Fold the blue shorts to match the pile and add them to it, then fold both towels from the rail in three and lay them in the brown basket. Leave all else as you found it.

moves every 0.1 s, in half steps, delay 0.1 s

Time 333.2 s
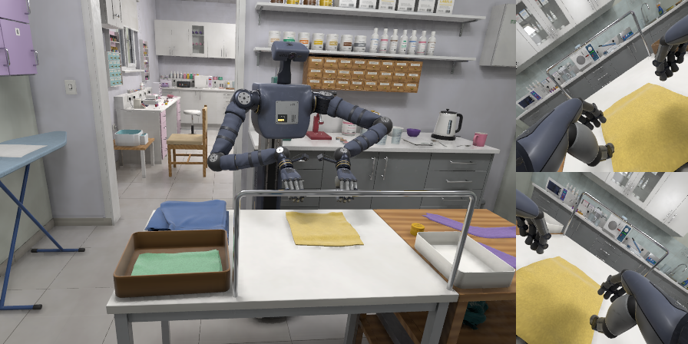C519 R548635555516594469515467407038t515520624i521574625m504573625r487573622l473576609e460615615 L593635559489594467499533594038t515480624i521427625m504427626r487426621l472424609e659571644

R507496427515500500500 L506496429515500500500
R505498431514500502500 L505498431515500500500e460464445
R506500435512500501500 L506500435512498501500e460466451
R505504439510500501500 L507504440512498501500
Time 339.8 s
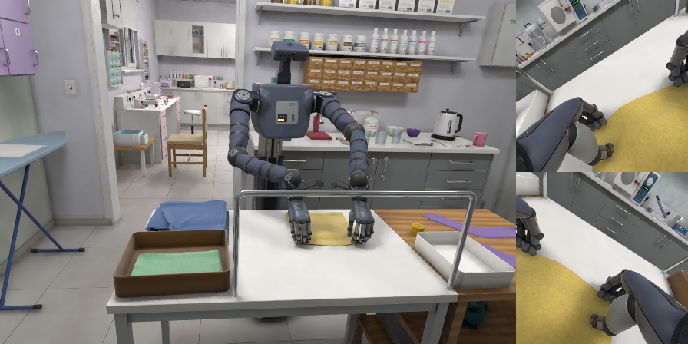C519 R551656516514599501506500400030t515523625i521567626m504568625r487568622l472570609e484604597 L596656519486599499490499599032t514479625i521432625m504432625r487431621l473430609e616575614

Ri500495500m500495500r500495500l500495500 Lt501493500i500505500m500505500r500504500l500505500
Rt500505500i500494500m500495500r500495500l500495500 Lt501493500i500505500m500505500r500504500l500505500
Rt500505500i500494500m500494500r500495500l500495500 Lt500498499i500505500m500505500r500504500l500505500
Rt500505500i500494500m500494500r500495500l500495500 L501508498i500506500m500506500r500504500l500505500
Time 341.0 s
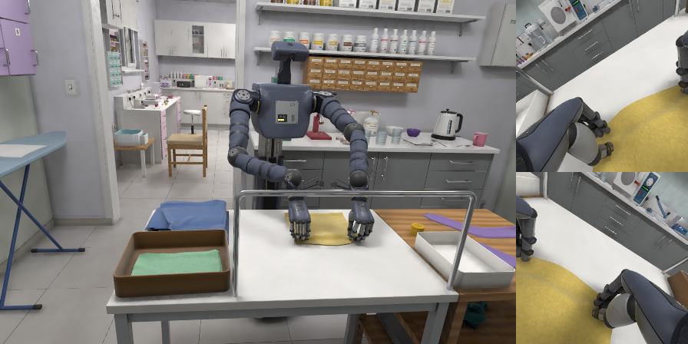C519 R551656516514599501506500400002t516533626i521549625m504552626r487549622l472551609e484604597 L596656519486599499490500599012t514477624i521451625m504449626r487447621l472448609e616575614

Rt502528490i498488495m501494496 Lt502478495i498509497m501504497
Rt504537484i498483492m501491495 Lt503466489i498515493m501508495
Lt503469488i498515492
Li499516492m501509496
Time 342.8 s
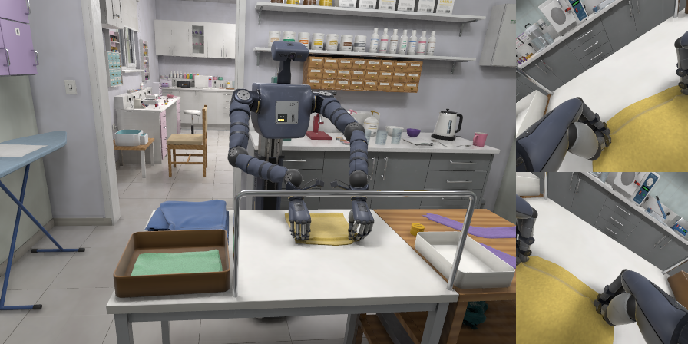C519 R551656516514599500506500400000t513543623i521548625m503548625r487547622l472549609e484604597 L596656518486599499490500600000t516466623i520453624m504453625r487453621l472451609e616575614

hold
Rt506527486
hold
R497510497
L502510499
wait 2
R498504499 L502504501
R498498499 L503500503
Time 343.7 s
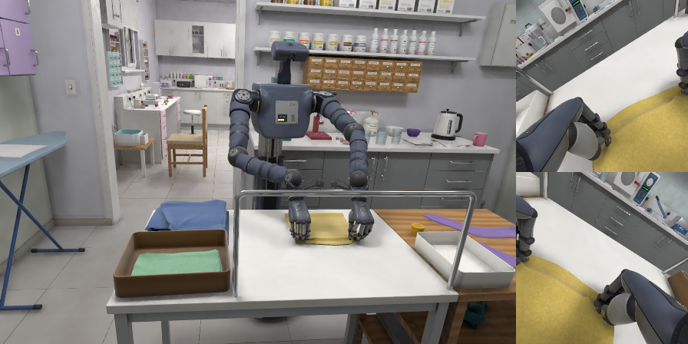C519 R551656516514599500506500400000t513543623i521548625m503548625r487547622l472549609e485604597 L596656518486599499490500599000t516466623i520453624m504453625r487453621l472451609e616576614

R498494501 L503494503
R497488503 L503488503
R499484504 L501484504
R499484502 L501484504
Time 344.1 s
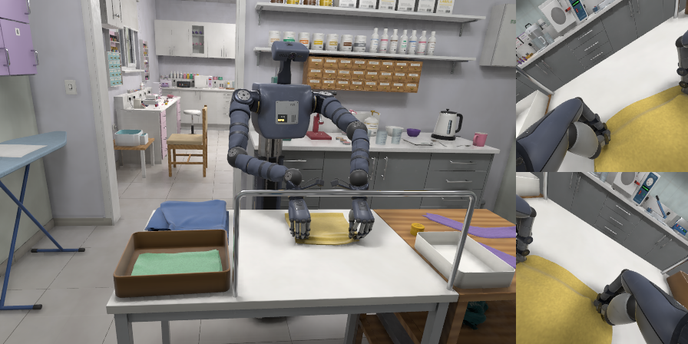C519 R551655517514599501506500400000t513544623i521548625m504547625r487547622l472549609e483604597 L596655519486599499490500600000t517461622i520455624m504452626r487453621l472451609e619573614

R499484502 L499484502
R499484502 L499484502
R501486504 L499486502
R501488504 L499488502
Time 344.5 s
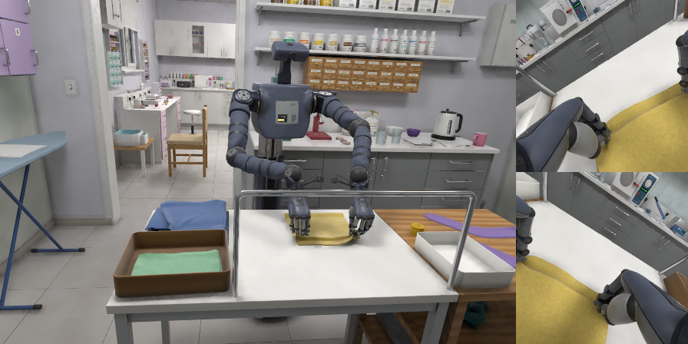C519 R551651517514599501506500400000t513545623i521549625m503547625r487547622l472549609e482604596 L596651519486599499490500599000t516461622i520454624m504452626r487453621l472451609e622570614

hold
R500498500
Rt505521490i498488494m501496497r500504500l501504500 L499500502
hold
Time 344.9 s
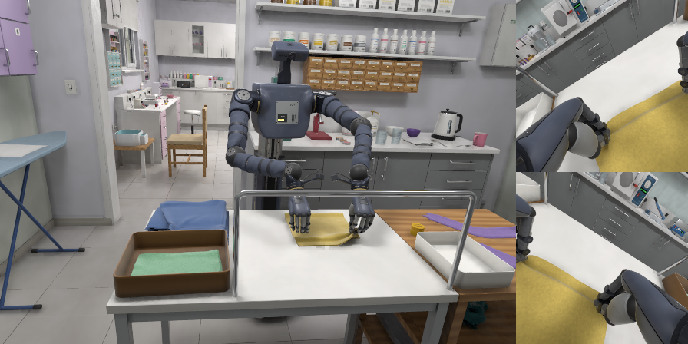C519 R551650518514599501506500400000t513545623i521549625m503547625r487547622l472549609e482604596 L596650520486599499490500599000t516461622i520454624m504452626r487453621l472451609e623569614

Rt504517493i500489495m501497498l500504500
Rt504511495i504490497m500498499 L500500500
Rt503505497i503494498m500502500r500504500l499504500
Rt501489500i501510501m499514501r500514501l498512501
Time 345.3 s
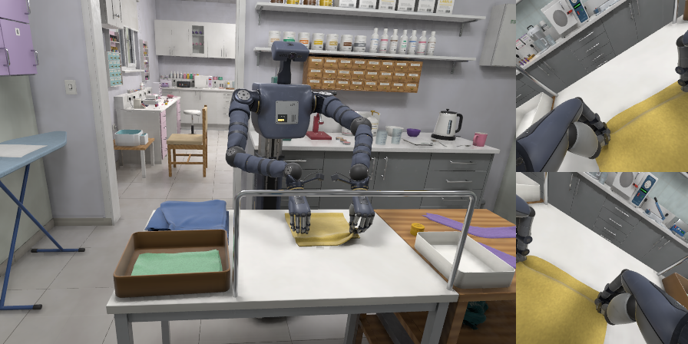C519 R551650517514599501506500400000t514545623i521551626m504549625r487551622l472553609e482604596 L596650520486599499490500599000t516461622i520454624m504452626r487453621l472451609e623569615

Rt500476501i501525502m498523502r500519501l499520501
Rt501474501i501525502m500523502r500520500
Rt500481501i500519499m501515500
Ri499509498r500507499l502507499
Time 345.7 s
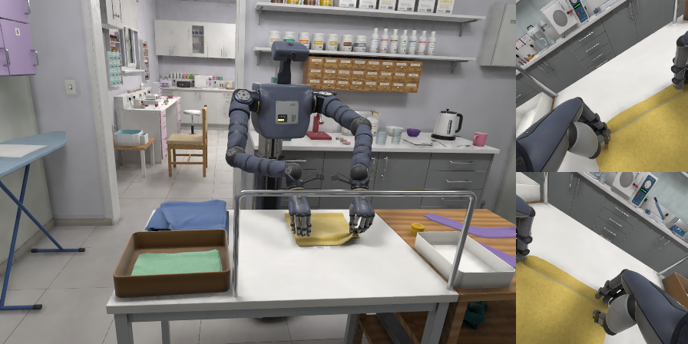C519 R551650517514599501506500400028t514525624i522569628m502569627r487569623l471570610e482604596 L596650520486599499490500599000t516461622i520454624m504452626r487453621l472451609e623569615

Ri499503498
Rl501504499
Rt500501500
hold
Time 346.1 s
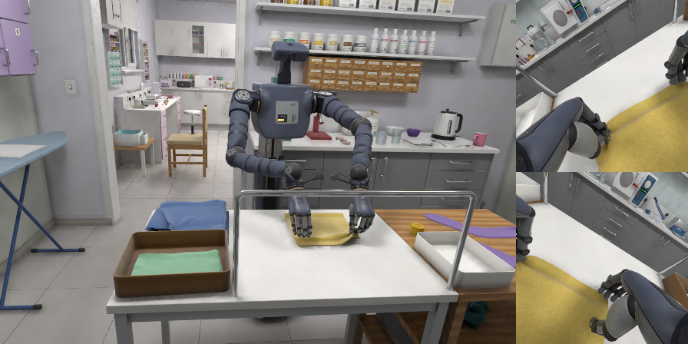C519 R551650517514599501506500400044t514517624i521576626m504575626r487575622l473577609e482604596 L596650520486599499490500599000t516461622i520454624m504452626r487453621l472451609e623569615

Rt501501501i500499500
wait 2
Rm500500499
R501502498
R500506494502498501500
R498508491
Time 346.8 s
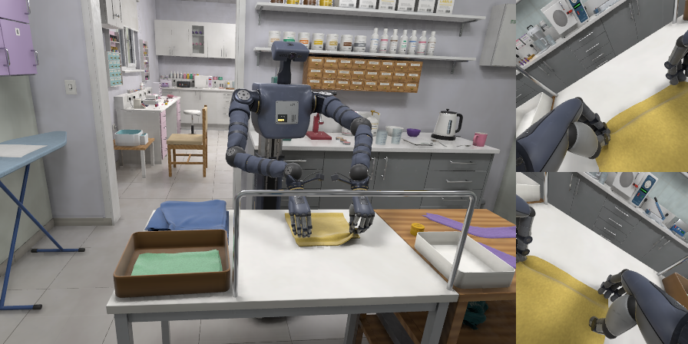C519 R551650517514599501506500400042t515518625i521575625m504575625r487575622l473578609e482604596 L596650520486599499490500599000t516461622i520454624m504452626r487453621l472451609e623569615

R498508491502496499500
R500508494
R499510496502498501500
R499510496502496501500
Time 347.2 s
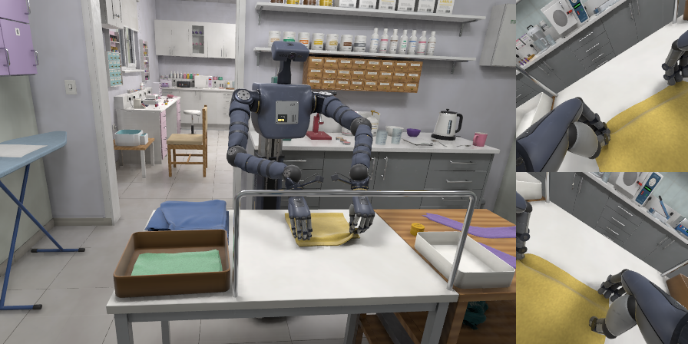C519 R550652516514599503509502400043t515518625i521575625m504575625r487575622l473578609e483603595 L596650520486599499490500599000t516461622i520454624m504452626r487453621l472451609e623569615

R499510498502496501500
R500510500
R500510500
R500512500
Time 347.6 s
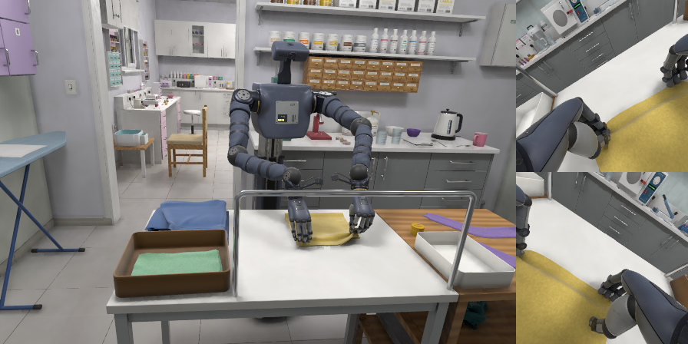C519 R550654515514599505511503401043t515518625i521575625m504575625r487575622l473578609e484603595 L596650520486599499490500599000t516461622i520454624m504452626r487453621l472451609e623569615

R500512500
R500508500
hold
Rt500501500m500500501
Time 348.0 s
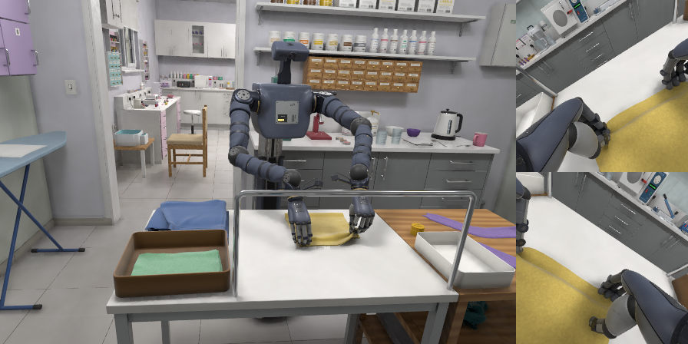C519 R550656515514599505511503401042t515518625i521575625m504575625r487575622l473578609e485603595 L596650520486599499490500599000t516461622i520454624m504452626r487453621l472451609e623569615

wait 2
R499504502t500501499
R499506502
R500508500m501500500
hold
R499508502
R501508502
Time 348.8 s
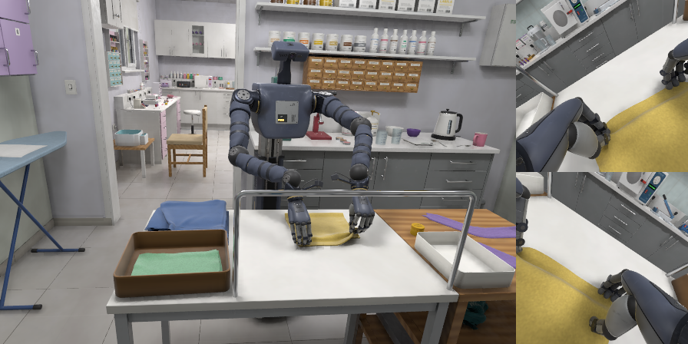C519 R550656515514599504511503401042t515518624i521575625m504575625r487575622l473578609e485603596 L596650520486599499490500599000t516461622i520454624m504452626r487453621l472451609e623569615

Rm500501501
Rt499502501r500501500
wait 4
Rt500507500i500495500m500495500r500495500l500495500
R501510502
R501510504i500495500m500495500r500495500l500495500
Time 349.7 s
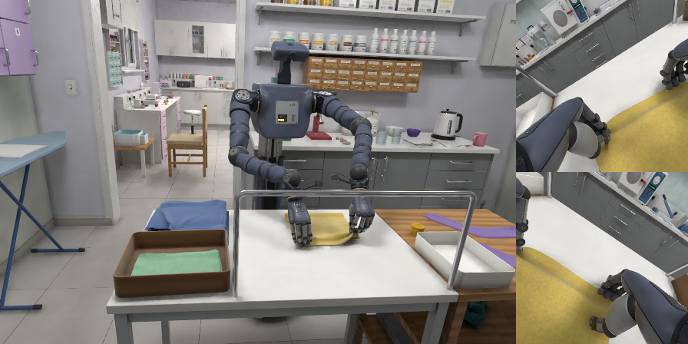C519 R550656515514599504511503401038t515520625i521573626m504573625r487574622l472575609e485603596 L596650520486599499490500599000t516461622i520454624m504452626r487453621l472451609e623569615

R498510506t500507499i500495500m500495500r500495500l500495500
R498510506t500507499i500495500m500495500r500495500l500495500
R498510506t500507499i500494500m500495500r500495500l500495500
Ri500494500m500495500r500495500l500495500
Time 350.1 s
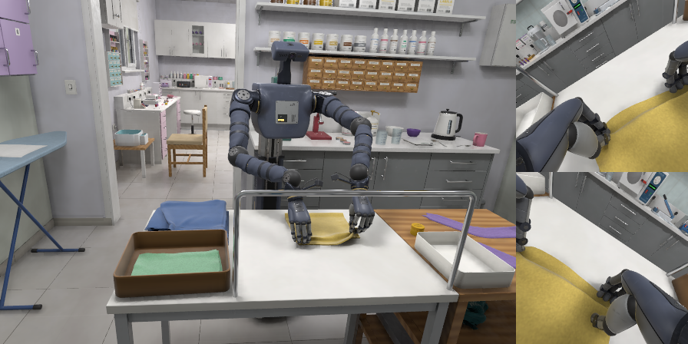C519 R551656516514599504511503401028t515524625i521567626m504568625r487568622l472569609e485603596 L596650520486599499490500599000t516461622i520454624m504452626r487453621l472451609e623569615

R499508504i500494500m500496500r500495500l500495500
R498510506t500506500i500494500m500496500r500495500l500495500
Ri500494500m500495500r500495500l500495500
R496508505t501506500i500494500r500495500l500495500
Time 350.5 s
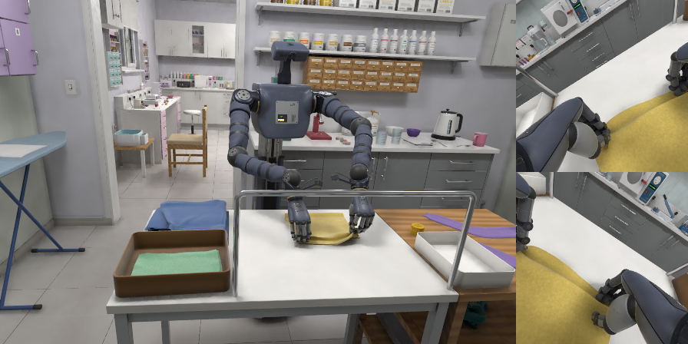C519 R551656517514599504511503401019t514527625i521560626m504563625r487562622l472563609e484604596 L596650520486599499490500599000t516461622i520454624m504452626r487453621l472451609e623569615

R496510505t501507499i500493499m500495500r500495500l500495500
R499510504t501507499i500493499m500496500r500495500l500495500
R499510504t500502499i500493499m500496500r500495500l500495500
R498510506i499494499m500495500r500495500l500495500
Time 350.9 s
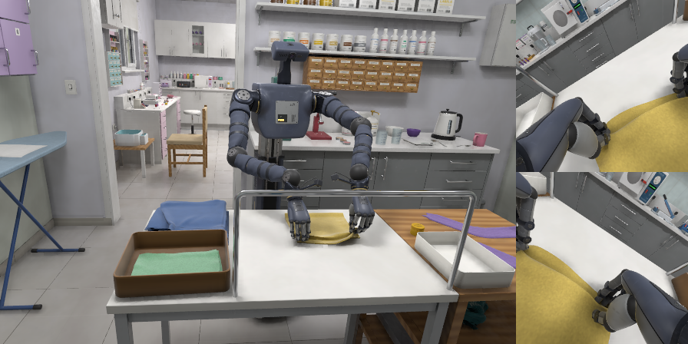C519 R550656517514599504511503401011t515531625i522554626m504558625r487556622l472557609e483604597 L596650520486599499490500599000t516461622i520454624m504452626r487453621l472451609e623569615

Ri499493498r500494500l500494500
R497510503502500501500i499495499m500495500r500494500l500494500
Ri500498499m500495500r500495500
Rm500495500
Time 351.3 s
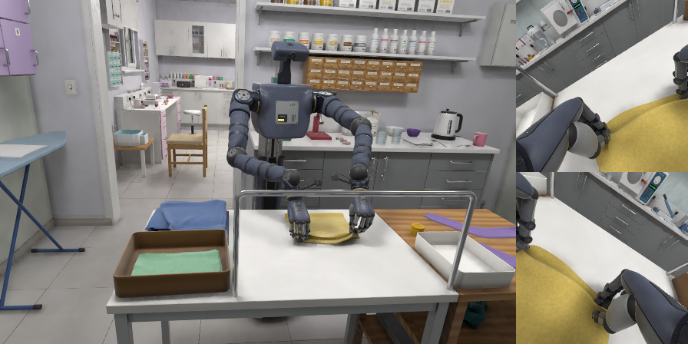C519 R550656518514599505511503401008t515530624i521552626m504554626r487549622l472550610e483604597 L596650520486599499490500599000t516461622i520454624m504452626r487453621l472451609e623569614

Rt500502500m500494499
Rt500504499i500498499m500498499
R499512504t501517496i499491497m500496497
Rt503528490i498485494m500493496
Rt504534486i498482492m501491495
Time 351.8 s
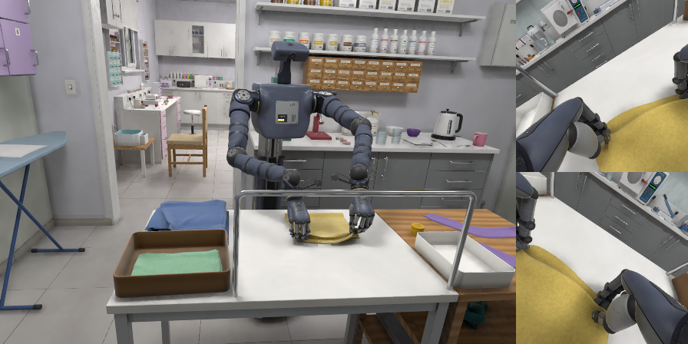C519 R550656518514599505511503401007t515530624i521551625m504552626r487547622l472549609e483604597 L596650520486599499490500599000t516461622i520454624m504452626r487453621l472451609e623569615

Ri499482492
hold
R499510502m500490496
Rt503530487i499481492
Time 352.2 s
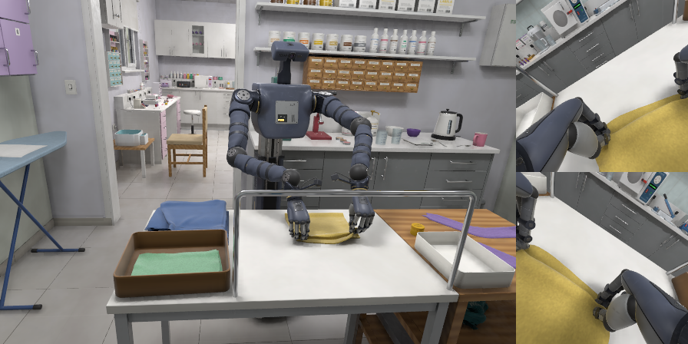C519 R550656518514599505511503401002t515534624i520551626m505551625r487547622l472549609e483604597 L596650520486599499490500599000t516461622i520454624m504452626r487453621l472451609e623569614

R499504502 L500500500
R499498504t503531487i499481491m500489495 L500498500
R498488506 L501494502
R498478506t503532486i498481491 L500488506
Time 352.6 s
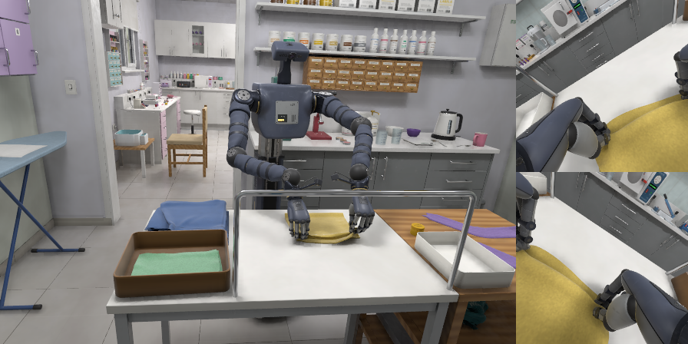C519 R550656518514599505511503401001t515534624i521549625m505551626r487547622l472549609e483604597 L596650520486599499490500599000t516461622i520454624m504452626r487453621l472451609e623569615

R500468508m500489494 L499484510
R499462510 L499482512
R499462512498500499500t503532486 L499480516
R498464514496500499500m503490495 L499476518498502499500
